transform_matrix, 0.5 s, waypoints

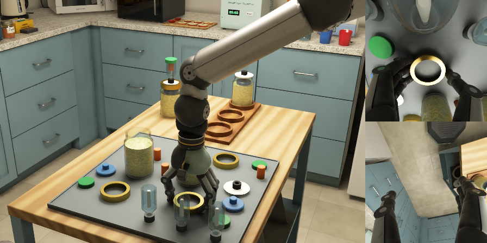R 492 -320 333, 0 0 -100, 0 100 0, 126, tips 0 -75 145, 23 74 147, 0 74 147, -23 74 147. L 394 684 29, 0 0 -100, 95 31 0, 72, tips 0 48 145, 23 -35 147, 0 -41 146, -23 -33 147. Base. Camera -106 1401 615, 54 -74 -40, -80 -60 1
right matrix: -1.000 0.000 -0.002 0.492 0.000 1.000 0.000 -0.320 0.002 0.000 -1.000 0.333; gripper: 0.126; thumb: 0.000 -0.075 0.145; index: 0.023 0.074 0.147; middle: 0.000 0.074 0.147; ring: -0.023 0.074 0.147
left matrix: -0.313 0.950 0.000 0.394 0.950 0.313 -0.004 0.684 -0.004 -0.002 -1.000 0.029; gripper: 0.072; thumb: 0.000 0.048 0.145; index: 0.023 -0.035 0.147; middle: 0.000 -0.041 0.146; ring: -0.023 -0.033 0.147
base: 0.000 0.000 0.000

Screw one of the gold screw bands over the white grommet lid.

right matrix: -1.000 0.000 -0.001 0.492 0.000 1.000 0.001 -0.320 0.001 0.001 -1.000 0.333
left matrix: -0.422 0.907 -0.001 0.395 0.907 0.422 -0.005 0.681 -0.004 -0.003 -1.000 0.075; gripper: 0.053; thumb: 0.000 0.020 0.141; index: 0.023 -0.019 0.143; middle: 0.000 -0.026 0.144; ring: -0.023 -0.018 0.143
